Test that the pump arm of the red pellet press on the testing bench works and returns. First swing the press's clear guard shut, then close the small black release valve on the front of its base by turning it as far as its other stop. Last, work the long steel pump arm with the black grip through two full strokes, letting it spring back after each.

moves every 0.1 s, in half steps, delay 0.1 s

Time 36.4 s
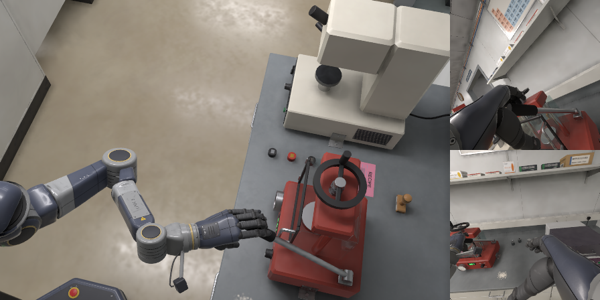C562 R445730256543573554584489448096t515488623i521606624m504606625r487607622l472604602e406725171 L522755325568572515430569484080t515503624i521404625m504410625r488403621l472403606e433772376

L527464492m500499500
L511480495m500498500
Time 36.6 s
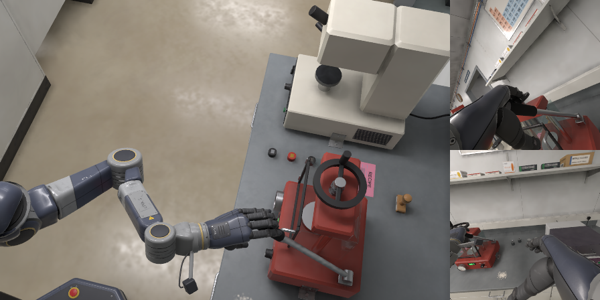C562 R446730256543573554584489448096t515488623i521606624m504606625r487607622l472604602e406725171 L526751323567573515429568485081t515503624i521404625m505409625r488403621l472403606e438767374

L499492498m499495500
L486508502
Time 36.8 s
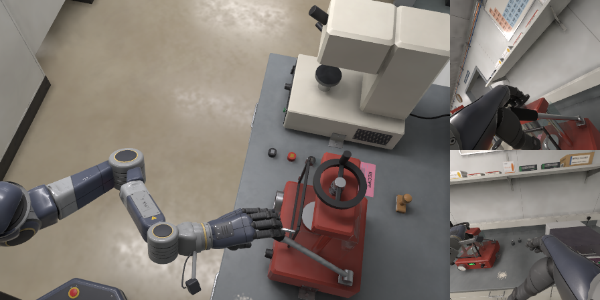C562 R445730256543573554584489448096t515488623i521606624m504606625r487607622l472604602e406724171 L527749323567573515429568485082t515503624i521404625m505407625r488403621l472403606e439766373

L475524506
L457546509499500496500m500499500e464540518
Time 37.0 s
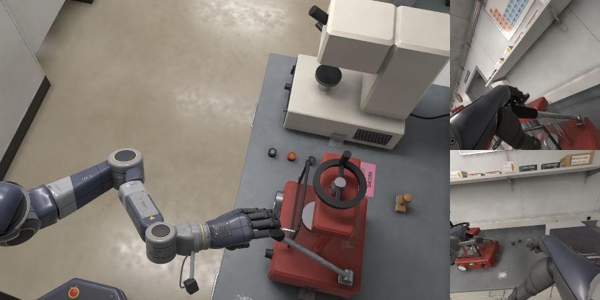C562 R445730256543573554584489448096t515488623i521606624m504606625r487607622l472604602e406724171 L525751323567573515429569485083t515503624i521404625m504404625r488403621l472403606e439767373

L442564514500500494500e444556524
L436578516501500496500e430568524
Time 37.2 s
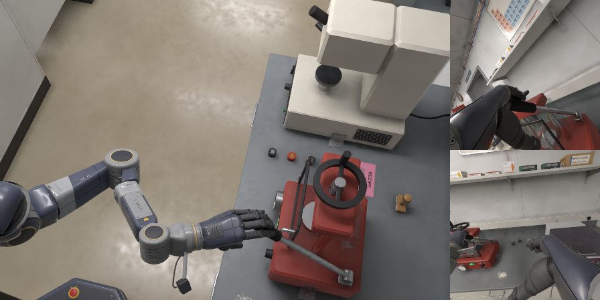C562 R445730256543573554585489448096t515488623i521606624m504606625r487607622l472604602e406724171 L520756324569571515430570485086t515503624i521404625m504400625r488403621l472403606e435771375

L436584518503500495500m500505501e419570517
L442590516502500493500m500507501e411570511
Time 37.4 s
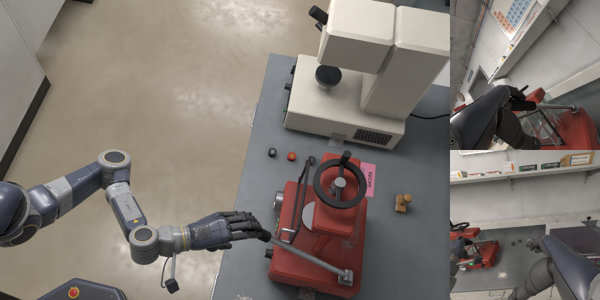C562 R445730256543573554585489448096t515488623i521606624m504606625r487607622l472604602e406725171 L514765326570569515432572486086t515503624i521404625m504398625r488403621l472403606e427778378

L446594515500498494500m499508501e408564506
L452596513501498496500m499510501e408556499
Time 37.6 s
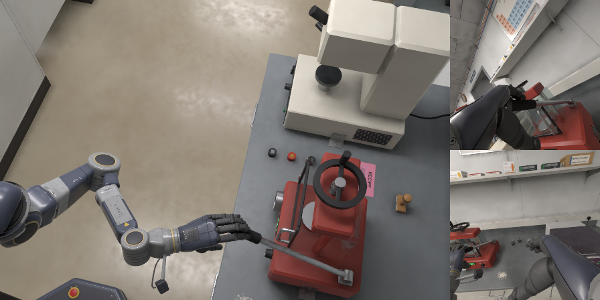C562 R445730256543573554585489448096t515488623i521606624m504606625r487607622l472604602e406725171 L508774327573567516435574486087t515503624i521403625m505398625r488403621l472403606e417785380

L460594512501500496500m499511501e411544496
L468588510501500496500m499512500e425532496
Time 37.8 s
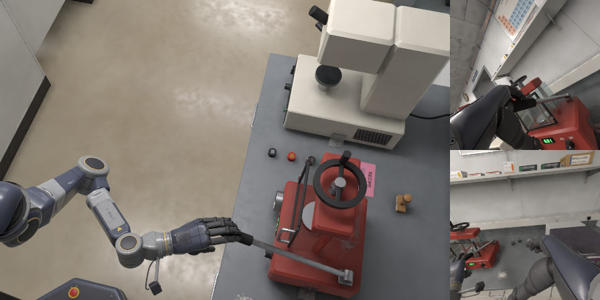C562 R445730256543573554585489448096t515488623i521606624m504606625r487607622l472604602e406725171 L503783328574565516437576487087t515503624i521403625m505398625r488403621l472403606e407792380

L473580508499498496500m499513500e444520496
L481560506499498498500m499513500
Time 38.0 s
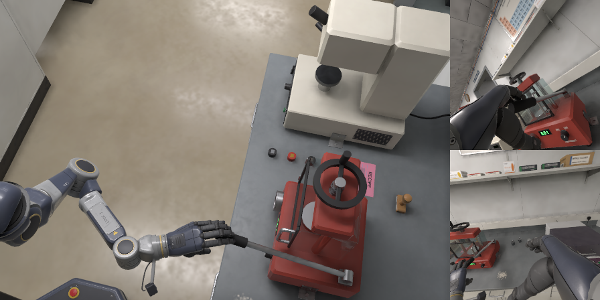C562 R445730256543573554585489448096t515488623i521606624m504606625r487607622l472604602e406725171 L500792329576563517439578487087t515503624i521403625m505399625r488403621l472403606e399795380

L489540504i499502501m499514500
L492522502m499515500
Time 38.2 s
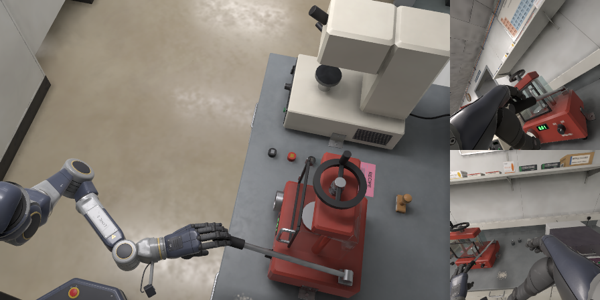C562 R445730256543573554584489448096t515488623i521606624m504606625r487607622l472604602e406725171 L499797330577562517440579487087t515503624i521403625m504399625r488403621l472403606e394796379

Lm499517501
Li499505501m499519501
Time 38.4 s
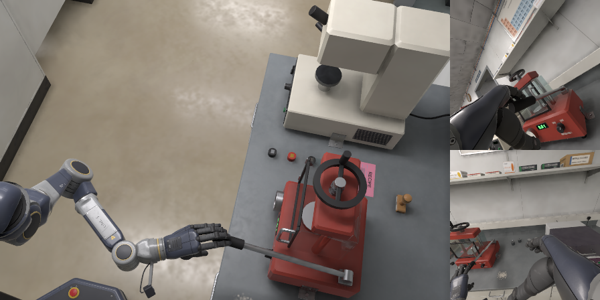C562 R445730256543573554584489448096t515488623i521606624m504606625r487607622l472604602e406725171 L498798329577561517440579487089t515503624i521401625m504397624r488403621l472403606e393796379

Lm499521500
L497508505t500506500i499500501m499517501r500494500l500496498
L501496502t500510499i499495500m499512503r500493500l500493496
L507478502497498505500i499495499r500493500
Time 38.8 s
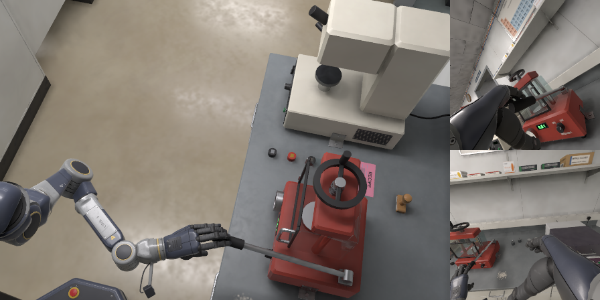C562 R445730256543573554584489448096t515488623i521606624m504606625r487607622l472604602e406725171 L498797329577561517440579488091t515504624i521400625m504397625r487402621l472402606e393796379

L516448499498498507500i500496499m500509502r500495500
L527424498499498509500m500508501e565482499
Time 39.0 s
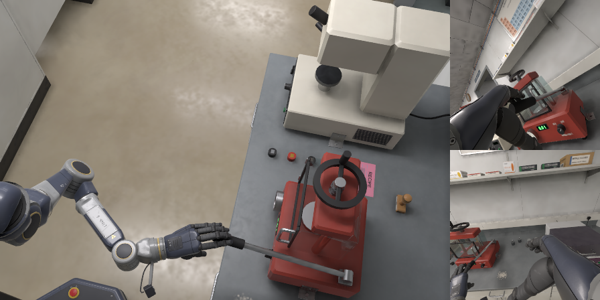C562 R445730256543573554584489448096t515488623i521606624m504606625r487607622l472604602e406725171 L499795329576562517439578487096t515511623i520397625m503398626r487396621l473399604e395796379

L536414495499500509500m500506501e586468500
L541412491497500509500m500505501e596456499
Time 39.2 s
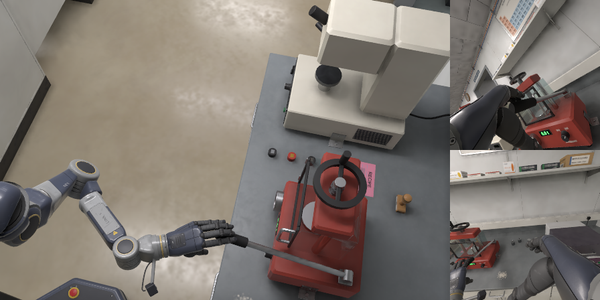C562 R445730256543573554584489448096t515488623i521606624m504606625r487607622l472604602e406725171 L502786329575564517437577487096t515512623i520395625m504399626r487393621l473398604e401795379

L547412490497500509500m500504500e599446494
L550412486499500509500m500504500e597436489
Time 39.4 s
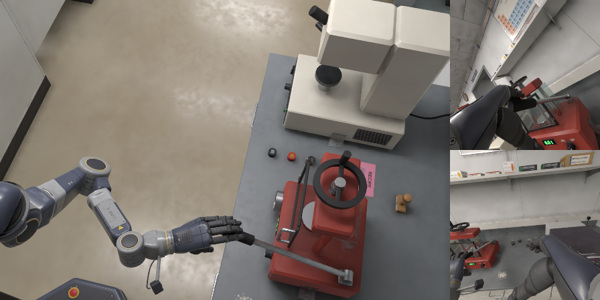C562 R445730256543573554584489448096t515488623i521606624m504606625r487607622l472604602e406725171 L506777328573567516435574486096t515512623i521395624m503398627r487393621l473398604e411790379

L553414483499500509500m500504500e591430484
L555418483498500507500m500503500e582430481
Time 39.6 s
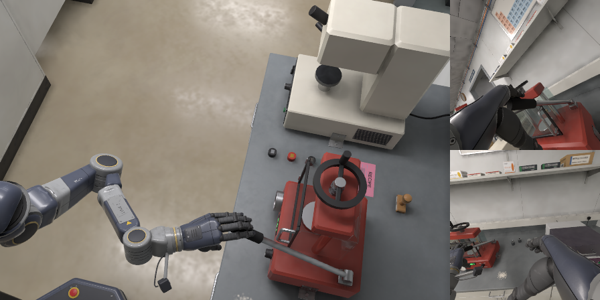C562 R446730256543573554584489448096t515488623i521606624m504606625r487607622l472604602e406725171 L512768327570569516432572485096t515512623i521395624m503397626r487393621l473398604e422783378

L553424483497500505500m501502500e570434476
L543428484499500504500m501502500e557440476
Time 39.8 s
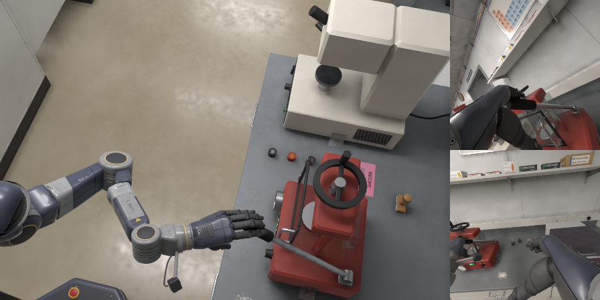C562 R445730256543573554584489448096t515488623i521606624m504606625r487607622l472604602e406725171 L518759325568571515430570485096t515512623i521395624m503397626r487393621l473398604e431776376

L519428486m501501500e543446483
L490426488m500498500e530452489
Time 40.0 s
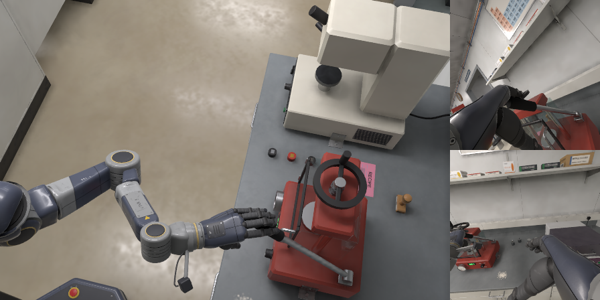C562 R446730256543573554584489448096t515488623i521606624m504606625r487607622l472604602e406724171 L524752324567573515429568485096t515512623i521395624m504398626r487393621l473398603e437769374

L463424489m500496499e523456493
L441424487m500496499e520456496
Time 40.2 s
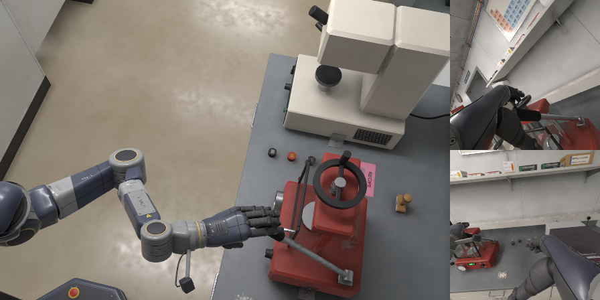C562 R446730256543573554584489448096t515488623i521606624m504606625r487607622l472604602e406724171 L523744323567573515428568485096t515512623i521395624m504398626r487393621l473398603e440764373

L430432484e520458490
L428444483e517460493
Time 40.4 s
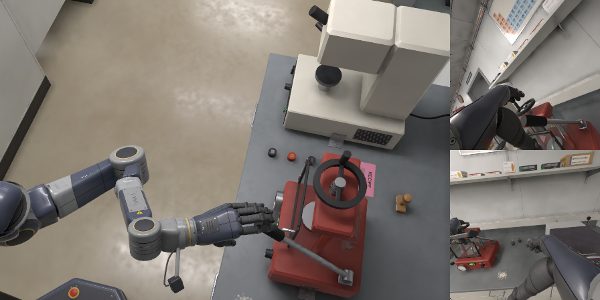C562 R445730256543573554584489448096t515488623i521606624m504606625r487607622l472604602e406725171 L517736321567573515429569485096t515512623i521395624m504395625r487393621l473398603e442759372

L441460487
L460476492
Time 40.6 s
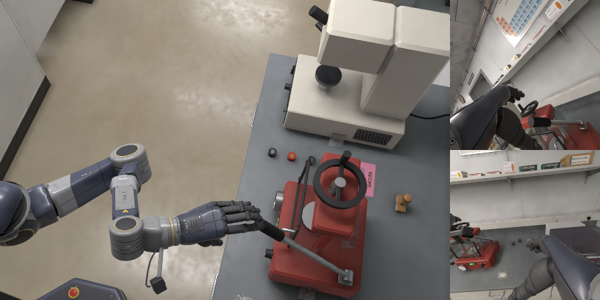C562 R445730256543573554584489448096t515488623i521606624m504606625r487607622l472604602e406724171 L510730319567573515429569485096t515512623i521395624m504394625r487393621l473398603e444755372

L480488496
hold
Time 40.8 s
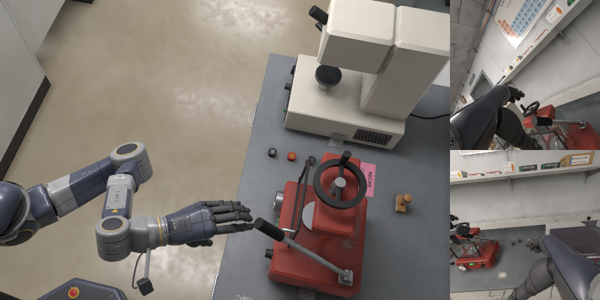C562 R445730256543573554584489448096t515488623i521606624m504606625r487607622l472604602e406725171 L505727318567573515429569485096t515512623i521395624m504394625r487393621l473398603e445753371

hold
hold
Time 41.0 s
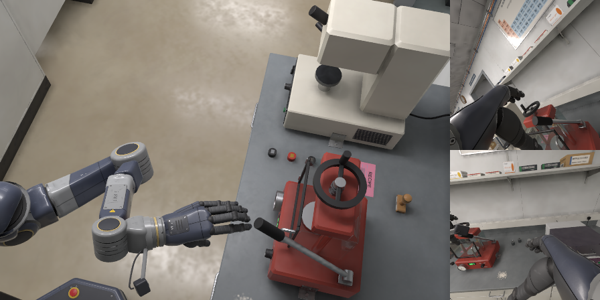C562 R445730256543573554584489448096t515488623i521606624m504606625r487607622l472604602e406725171 L505727318567573515429569485096t515512623i521395624m504394625r487393621l473398603e445752371

hold
L496498499
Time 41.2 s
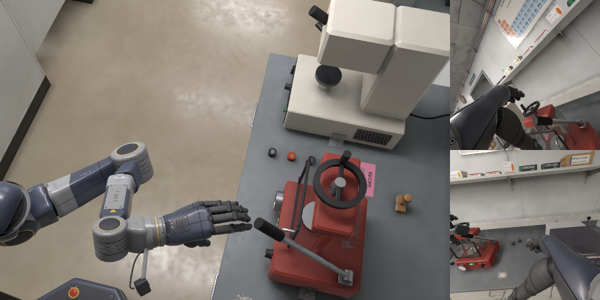C562 R445730256543573554584489448096t515488623i521606624m504606625r487607622l472604602e406725171 L505727318567573515429568485096t515512623i521395624m504394625r487393621l473398603e445752371

hold
hold
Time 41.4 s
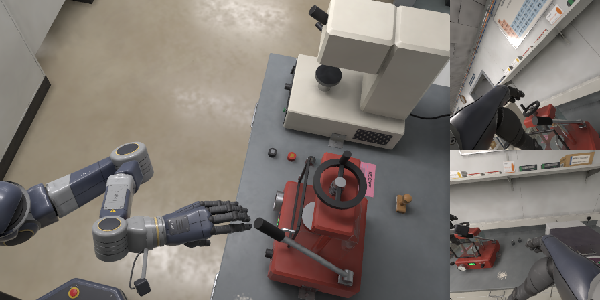C562 R445730256543573554584489448096t515488623i521606624m504606625r487607622l472604602e406725171 L505727318567573515429568485096t515512623i521395624m504394625r487393621l473398603e445752371

hold
hold
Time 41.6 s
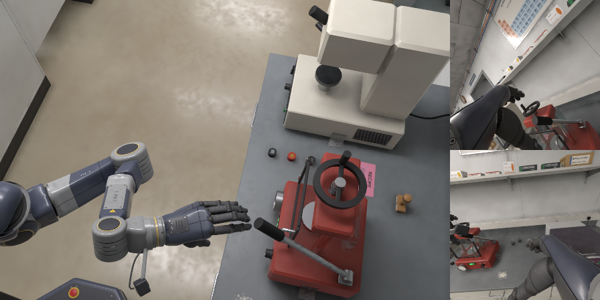C562 R445730256543573554584489448096t515488623i521606624m504606625r487607622l472604602e406725171 L504727318567573515429569485096t515512623i521395624m504394625r487393621l473398603e445752371

hold
hold
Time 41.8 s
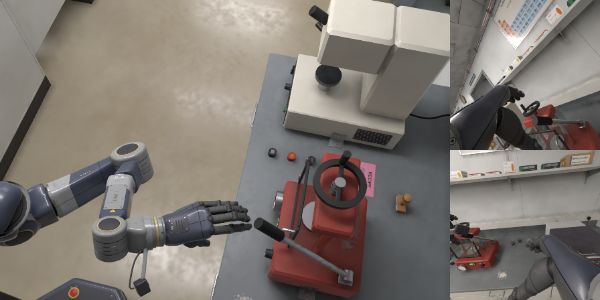C562 R445730256543573554584489448096t515488623i521606624m504606625r487607622l472604602e406725171 L505727318567573515429569485096t515512623i521395624m504394625r487393621l473398603e445752371

hold
hold
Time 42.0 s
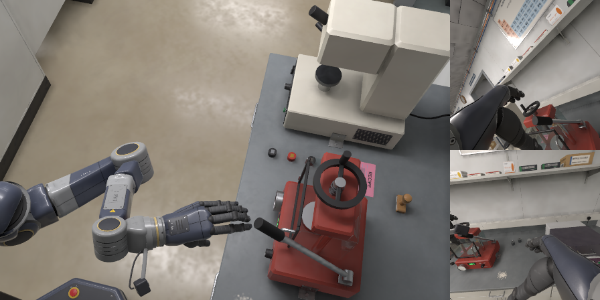C562 R445730256543573554584489448096t515488623i521606624m504606625r487607622l472604602e406725171 L505727318567573515429569485096t515512623i521395624m504394625r487393621l473398603e445752371

hold
hold
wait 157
done
